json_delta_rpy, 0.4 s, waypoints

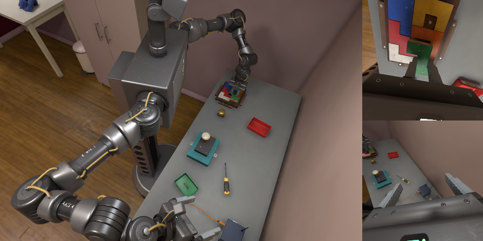R 325 -519 508, 71 48 -52, 68 -65 33, 110. L 444 382 82, 0 -1 -100, 96 -29 0, 26. Base. Camera 277 -649 1173, -11 55 -83, 98 22 2

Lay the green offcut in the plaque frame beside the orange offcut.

{"right": {"position": {"x": 0.2, "y": -0.4, "z": -0.1}}, "left": {"position": {"x": 0.4, "y": 3.1, "z": -10.1}, "rotation": {"roll": 0.2, "pitch": -0.3, "yaw": 0.3}, "grip": 0.13}, "base": {"forward": 0.0, "left": 0.0, "turn_left": 0.1}}
